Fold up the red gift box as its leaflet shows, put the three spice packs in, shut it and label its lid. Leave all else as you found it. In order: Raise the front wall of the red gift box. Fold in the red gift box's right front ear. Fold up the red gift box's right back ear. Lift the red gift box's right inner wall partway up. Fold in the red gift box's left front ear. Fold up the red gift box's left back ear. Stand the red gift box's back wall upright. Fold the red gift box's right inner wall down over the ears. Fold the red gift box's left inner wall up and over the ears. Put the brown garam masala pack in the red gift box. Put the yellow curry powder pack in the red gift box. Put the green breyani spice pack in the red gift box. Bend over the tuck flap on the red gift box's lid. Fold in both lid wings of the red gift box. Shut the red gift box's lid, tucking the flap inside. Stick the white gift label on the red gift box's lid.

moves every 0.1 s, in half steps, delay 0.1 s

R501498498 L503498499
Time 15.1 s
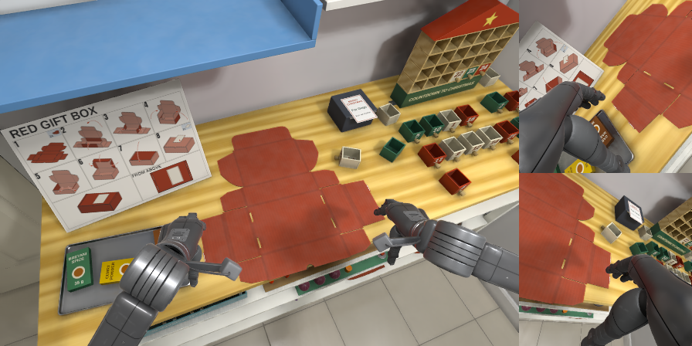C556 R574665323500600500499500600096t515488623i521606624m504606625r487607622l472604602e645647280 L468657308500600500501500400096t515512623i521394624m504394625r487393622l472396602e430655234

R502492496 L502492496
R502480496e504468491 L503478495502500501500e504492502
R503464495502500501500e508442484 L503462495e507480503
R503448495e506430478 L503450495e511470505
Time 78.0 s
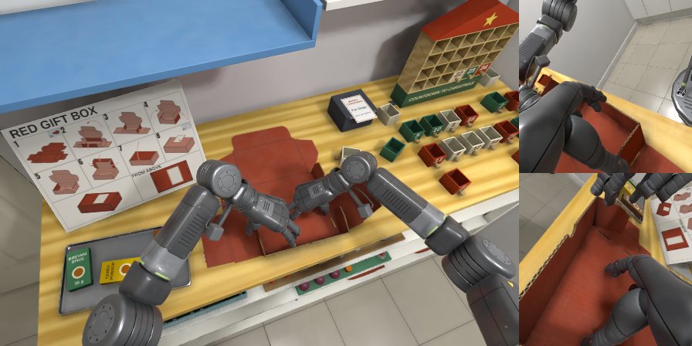C556 R533696349496600501403497478096t515488622i524606624m506607625r490540566l478539560e609652302 L508674325506600499403506523080t515509624i520397625m505430617r490460566l478461560e444645271

Li497498499m501516470
Lm501504488
Lm501502493
hold
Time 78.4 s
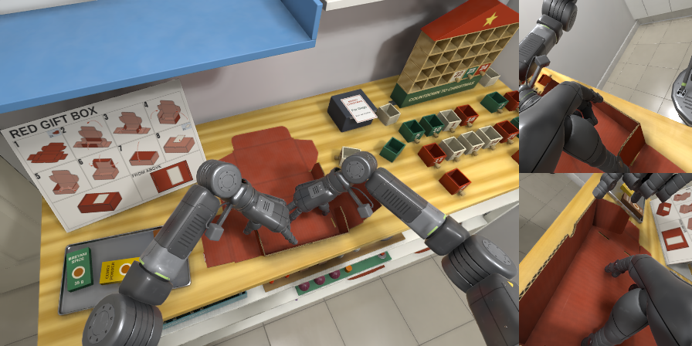C556 R533696349496600501403497478096t515488622i524606624m506607625r490540566l478539560e609652302 L508674325506600499403506523072t515512623i516395624m506456579r490460566l478461560e444645271

Rm497502501 Lm500500496
L491502507500496498500t500496501i499504501
L482504516502484498500t500490501i499510501
L473506525504476498500t500489501i500512501
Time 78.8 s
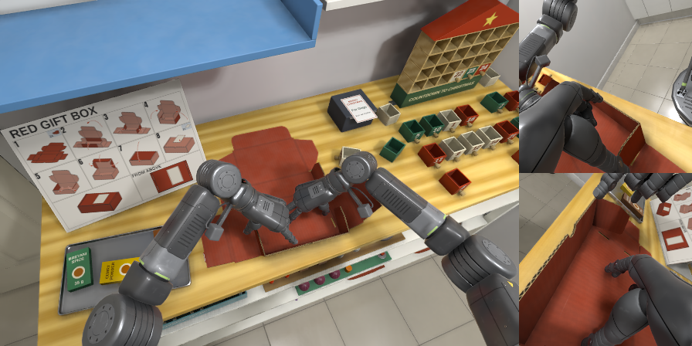C556 R533696349497600501403497478096t515488622i524606624m506607625r490540566l478539560e609652302 L507674326507600500402507520067t515510624i515399625m506456574r490460566l478461560e443645270

Rm497502502 L470506531506472499500t500489500i500510499
L470506531508472497500t500489495i500510490
L470506531508472497500t500488488i500512484
L470506531508472499500t502487486i501508489
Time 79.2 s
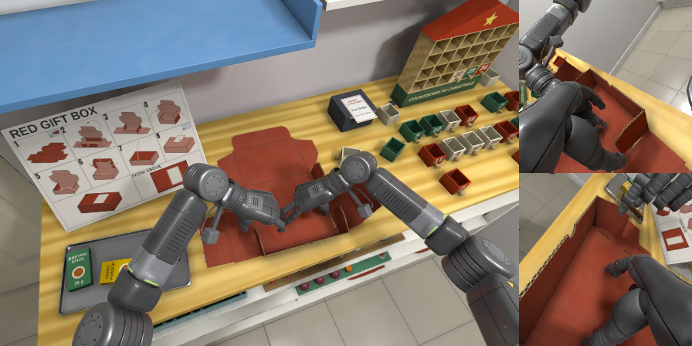C556 R533696349496600501403497478096t515488622i524606624m506607625r490540566l478539560e609652302 L502675331508600506400508501043t515494622i515416620m506456574r490460566l478461560e438647267

L472506531506472499500t501490497i501506500m500500498r500500498l501500499
L473506529506472497500t500500496i501501496m500501500r500500499l501500500
L470506531506472497500t500496494i500502498m500501500
L470506531508472499500t501490491i501508496m500500498r500500498l500500498
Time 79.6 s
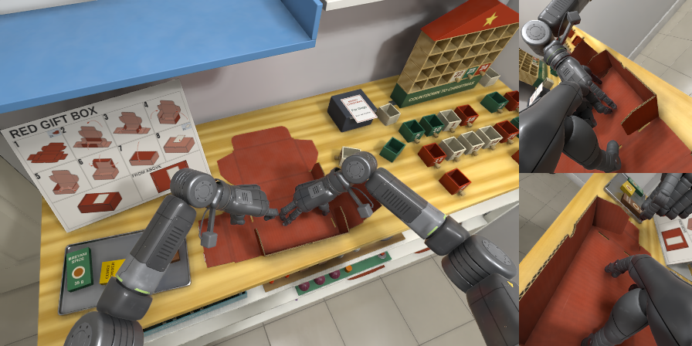C556 R533696349496600501403497478096t515488622i524606624m506607625r490540566l478539560e609652302 L497676337507599512402509481030t516484612i516423611m506457574r490460565l479461559e435648264

L470506531508472499500t500501497i500499498m500499500r500500501l500501500
L473506529508472499500i500497497r500500501l500500501
L472506531506474499500m500500502
Rm497502501 L472508531506474497500
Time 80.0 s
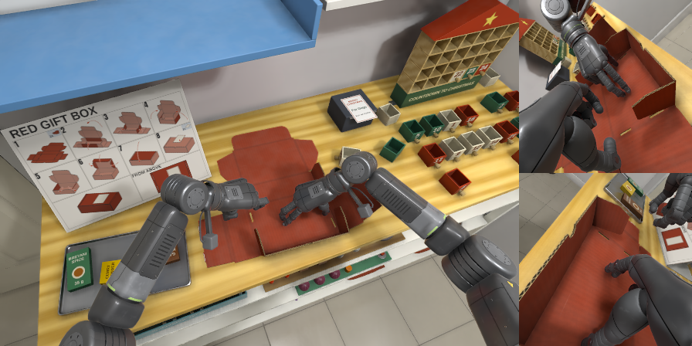C556 R533696349496600501403497478096t515487622i524606624m506607625r490540566l478539560e609652302 L491677343505598519408512463029t516483607i516423608m506456574r490460566l479461560e433649261

L470512533508472497500
L470518537508472499500e493504491
L467528543506472499500
L465540546506476499500
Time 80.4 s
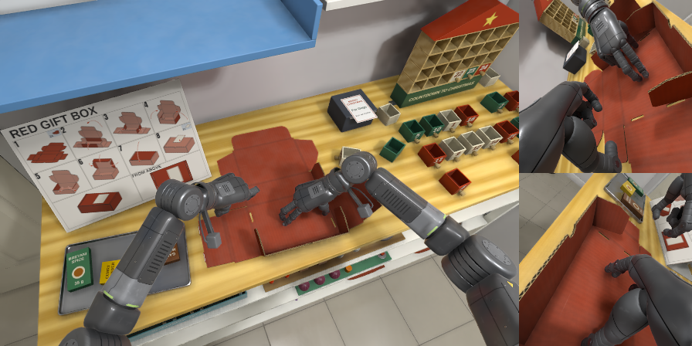C556 R533696349496600501403497478096t515487622i524606624m506607625r490540566l478539560e609652302 L485679350502597525417515446031t516485607i516422607m506457574r490460566l479461560e432650259

L469556545504486498500
L473566543502494500500
L477570542
Rm497501502 L480564536
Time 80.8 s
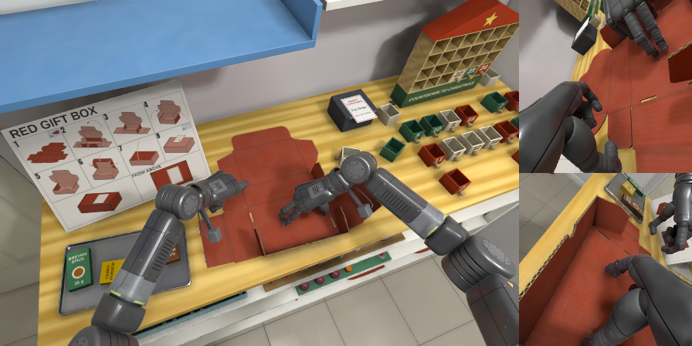C556 R533696349496600501403497478096t515487622i524606624m506607625r490540566l478539560e609652302 L479691359500596527423517439031t516485607i516422607m506457574r490460566l479461560e437654261

L488548521
L499530510
Rt499506502 L511514507
L517506508
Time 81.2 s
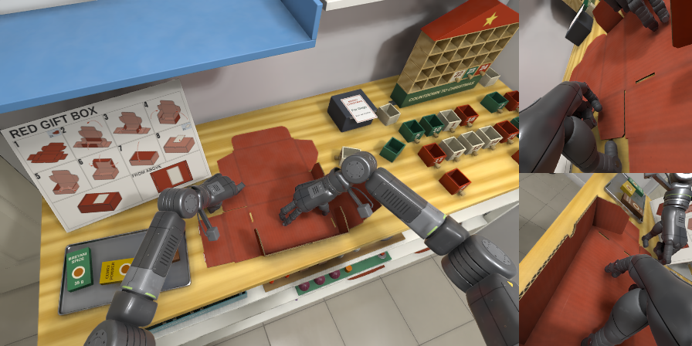C556 R533696349496600501403497478096t515487622i524606624m506607625r490540566l478539560e609652302 L478699363500596527423517439031t516485607i516422607m506457574r490460566l479461560e441656263

L511504505
L506502505
L506502505500500498500t501498499
Rt500506501m497503501
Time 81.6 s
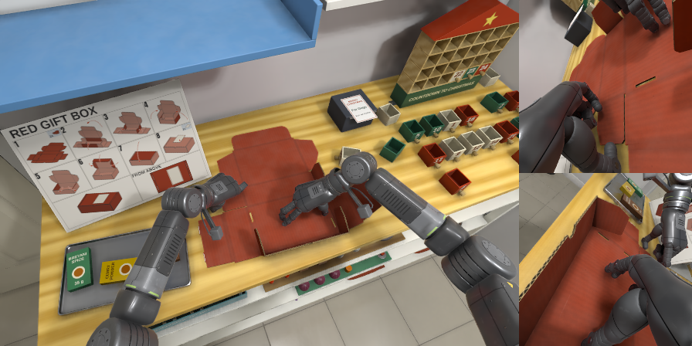C556 R533696349496600501403496478096t515487622i524606624m506605625r490540566l478539560e609652302 L479699363499596527423517439032t515486608i516422607m506457574r490460566l479461560e441656263

hold
Lt502497499
Rt500505501m497503502
hold
Rm498503502 L506498503
L508490505t502497498
L510482505t502497498
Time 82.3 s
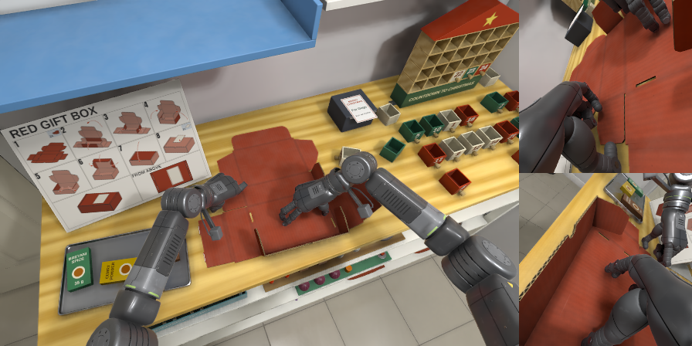C556 R533695349496600501403496478096t515488622i524606624m506606626r490540566l478539560e610652302 L479698363499596527423517439031t515485608i516422607m506457574r490460566l479461560e441656263

L511474505t502496498
Rm497504501 L517466506
L525458509
L541454515
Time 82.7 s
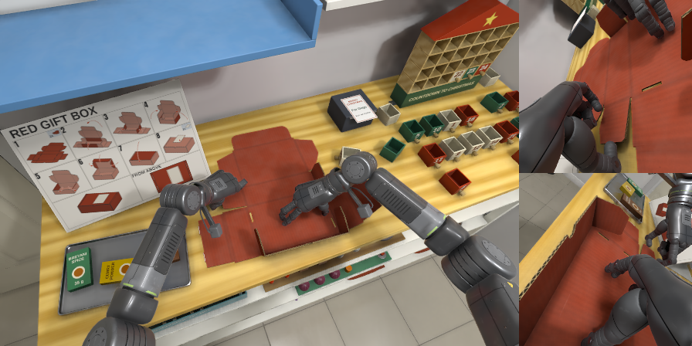C556 R533695349496600501403496478096t515487622i524606624m506606626r490540566l478539560e610652302 L480693363499596527423517439031t515485607i516422607m506457574r490460566l479461560e440653264

L554456520500500498500t502497498
L568468526503500492500
Rm498505500 L577488533507500489500e536498524
L574514536509500487500
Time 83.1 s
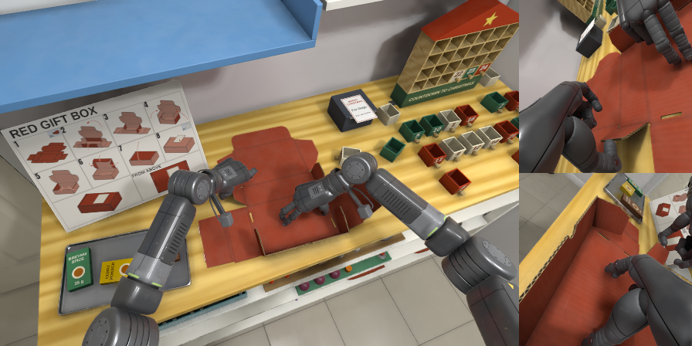C556 R533695349496600502403496478096t514488622i524606624m506606626r490540566l478539560e609652302 L490682367502596529423521439027t517481606i516422607m506457574r490460566l479461560e445650269

Rt501504501 L565534535509500487500t500502500
L555534530510500485500t500503500
L542540523511498487500
L526546517509498489500t500503500
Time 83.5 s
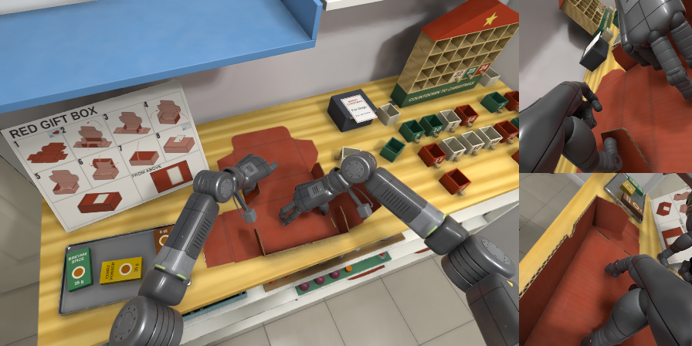C556 R533696349497600501403497478096t515488622i524606624m507607625r490540566l478539560e609652302 L504688373511593535426531441028t517482606i516422607m506457574r490460566l479461560e454655271

L513544511507500493500t499503500
L503530508505500494500t499503500
hold
L490486499498500504500t499502500
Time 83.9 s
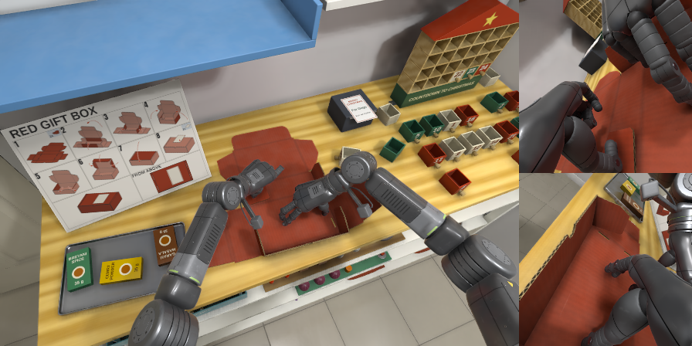C556 R533696349497600501403497478096t515488622i524606624m506607625r490540566l478539560e609652302 L507695375515591540428538442030t517484607i516422607m506457574r490460566l479461560e458658271

L481458492493500509500
L464442484491500511500
Rm497504502 L446450478489500513500
L438470475489500513500t500499500
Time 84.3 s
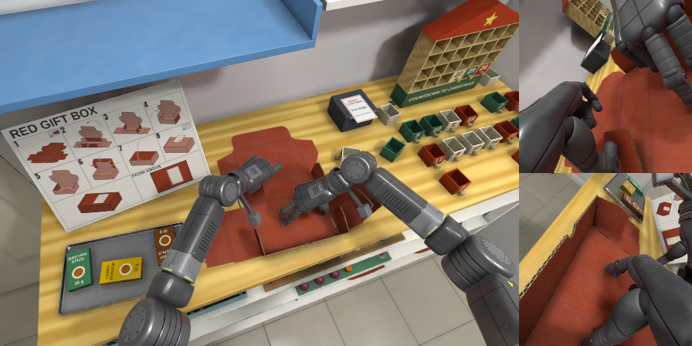C556 R533696349497600501403497478096t515488622i524606624m506607625r490540566l478539560e609652302 L502686372509593535426530440031t516485607i516422607m506457574r490460566l479461560e450653271

L440486477489500511500
L452488483491500509500
Rm497504501 L463474488491500509500
L479474494
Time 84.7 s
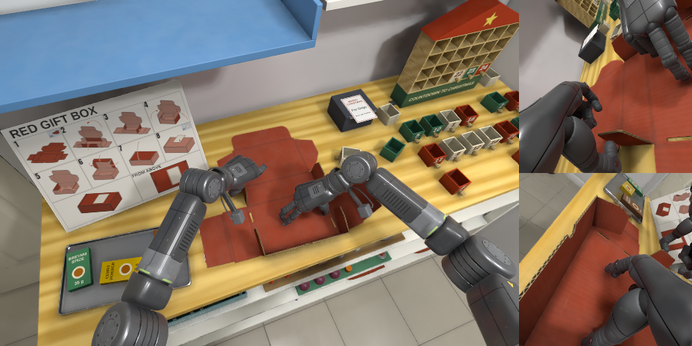C556 R533695349496600501403496478096t515488622i524606624m506606626r490540566l478539560e609652302 L491682367502596529424520439030t516484607i516422607m506457574r490460566l479461560e444649269

hold
L496500502
L498502502
hold
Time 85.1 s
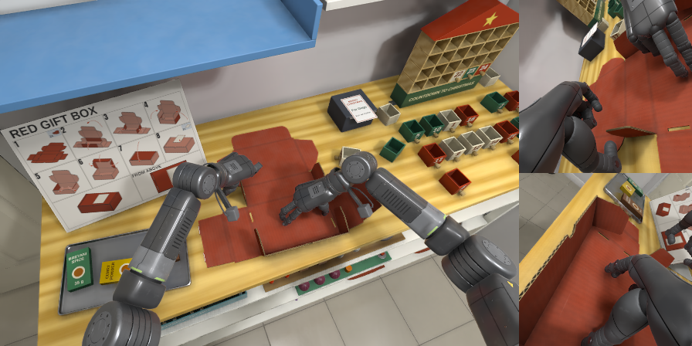C556 R533695349496600501403496478096t515488622i524606624m506606626r490540566l478539560e609652302 L489679366500596527423518438030t516484607i516422607m506457574r490460566l479461560e443648269

Rm497504500
hold
hold
hold
Li500499501
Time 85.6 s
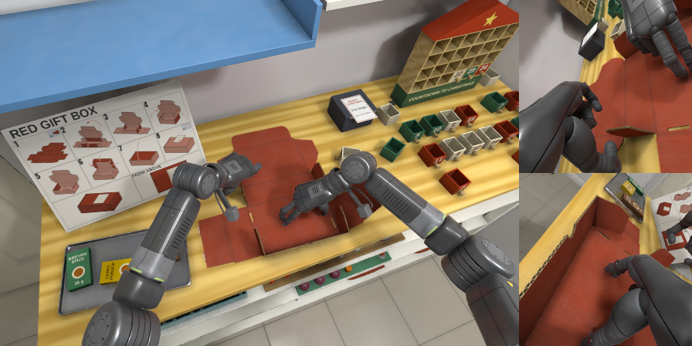C556 R533696349497600501403497478096t515488622i524606624m506607625r490540566l478539560e609652302 L489679366500596527423518438030t516484607i516422608m506457574r490460566l479461560e443648269

Lt501502504i499496506
Lt502510513i498487515
Lt502519516i499479515
Rm497504502 Lt496522511i500482509
Lt499516503
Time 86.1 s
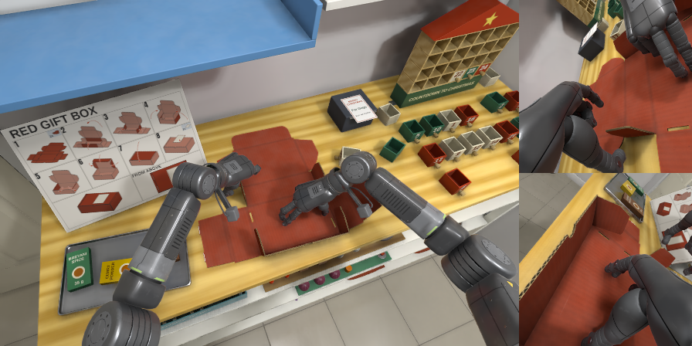C556 R533696349497600501403497478096t515488622i524606624m506607625r490540566l478539560e609652302 L489679366500596527423518438055t518499623i514402624m506457574r490460566l479461560e443648269

Lt499509499i501495499
Lt500504499
hold
hold
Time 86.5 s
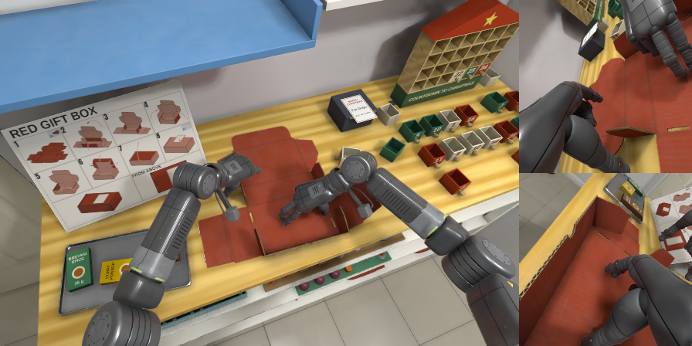C556 R533695349496600501403497478096t515488622i524606624m506606625r490540566l478539560e609652302 L489679366500596527423518438071t515512623i515394624m506457574r490460566l479461560e443648269

L472476495496498496500e479484494
Rm497504501 L449454488491494489500
L449458488486488478500
L472482495481484472500
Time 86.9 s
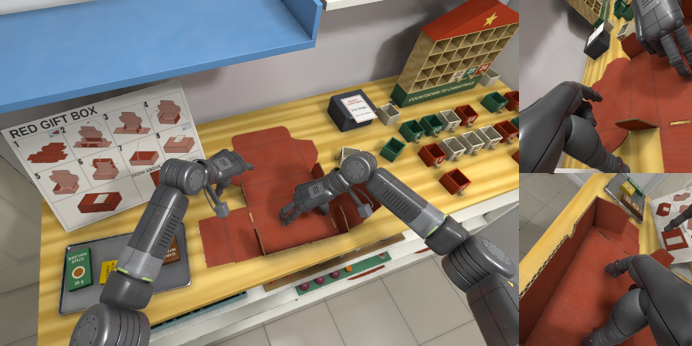C556 R533695349496600501403497478096t515488623i524606624m506606626r490540566l478539560e609652302 L483672364506597522428520434072t515512623i515394624m506457574r490460566l479461560e438645267

L486498500479482470500
Rm497504500 L490502503479482472500
L490504501479482472500
L490502501481482470500
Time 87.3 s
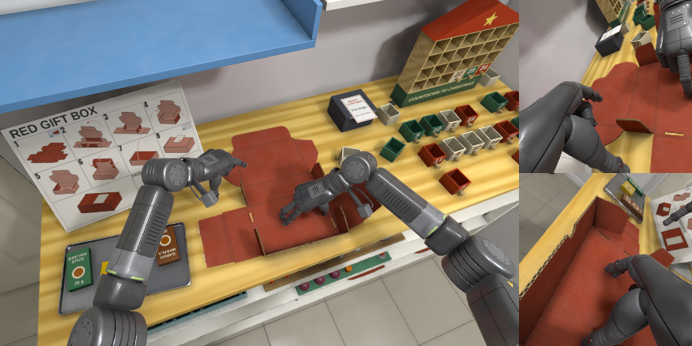C556 R533696349497600501403497478096t515488623i524606624m506607625r490540566l478539560e609652302 L481672363525596510442523422072t515512623i515394624m506457574r490460566l479461560e438646267

L490504499481480470500
L490504501479480470500
L490504501479482470500
L490506501481482472500
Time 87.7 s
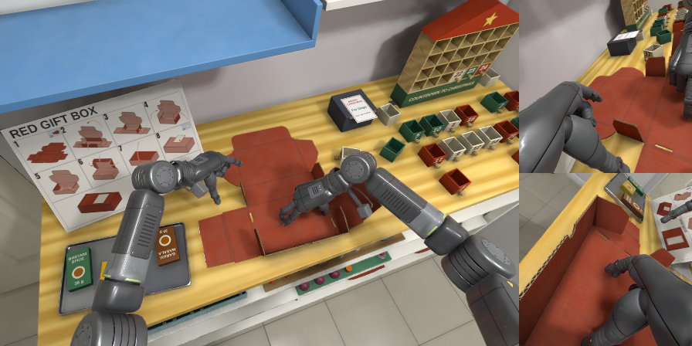C556 R533696349497600501403497478096t515488623i524606624m506607625r490540566l478539560e609652302 L480672362545589502458523412072t515512623i515394624m506457574r490460566l479461560e438648266

Rm497504502 L490506499481482472500
L490504499479482470500
L490506499479482470500
L492508499481482470500
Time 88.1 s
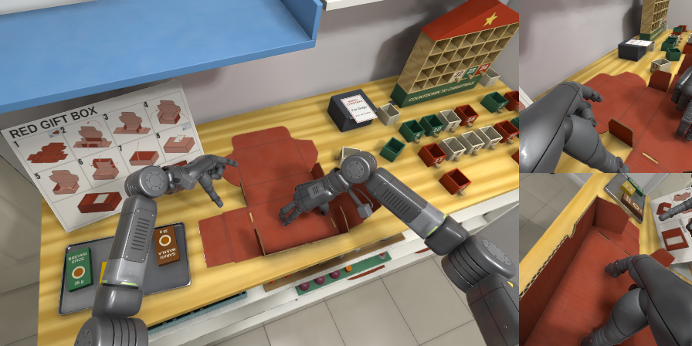C556 R533695349496600501403497478096t515488623i524606624m506606625r490540566l478539560e609652302 L480672361563578497475516405072t515512623i515394624m506457574r490460566l479461560e438651264

L492506499481482470500
L490508499479482472500
L490514499479482472500
L492524499481482472500
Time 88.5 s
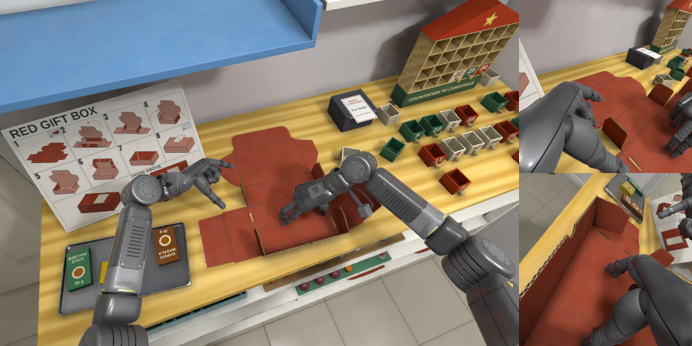C556 R533695349496600501403497478096t515488623i524606624m506606625r490540566l478539560e609652302 L479673360578562496490506401072t515512623i515394624m506457574r490460566l479461560e438655261

L498548500486486478500
L506568505491492487500
L521566508e524518503
L533552514
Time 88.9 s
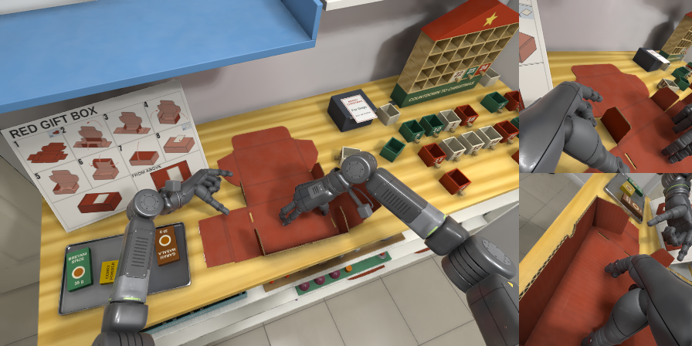C556 R533695349496600501403497478096t515488623i524606624m506606625r490540566l478539560e609652302 L481684360585553497497500400072t515512623i515394624m506457574r490460566l479461560e441660260

L539544514
Rm496504500 L537538512
L527524495
L515506477498498498500
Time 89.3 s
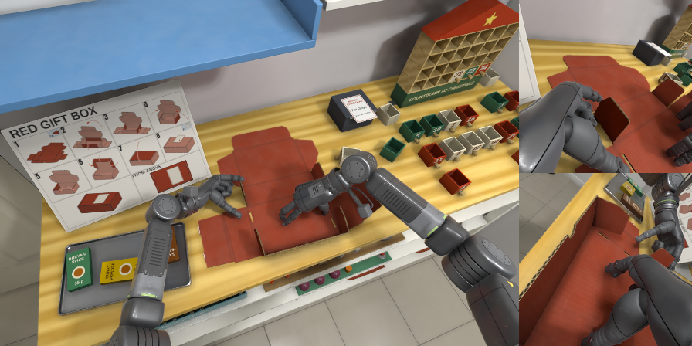C556 R533696349497600501403497478096t515488623i524606624m506607625r490540566l478539560e609652302 L488691361585553497497500400072t515512623i515394624m506457574r490460566l479461560e446663261

L507490475497496494500
L506482479495496491500
L508480479493496487500i500506502
Rm497504502 L511478475492494485500i500508503
